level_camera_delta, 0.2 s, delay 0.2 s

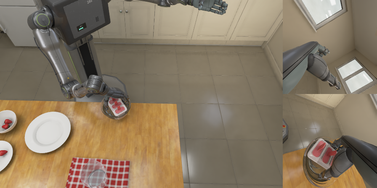R -159 1034 634, -1 97 -26, 83 15 53, 96, tips 18 -1 148, 25 112 149, 5 113 149, -15 114 145, -33 113 127. L 389 615 1003, 2 -17 -99, -100 7 -3, 114, tips 18 13 147, 25 -124 148, 5 -124 149, -15 -125 145, -33 -123 122. Camera 1138, 0 82 57, 100 0 0

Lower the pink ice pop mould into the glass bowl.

R500492502501500500501t500500500i500500500m500500500r500499500l500501500 L500500500
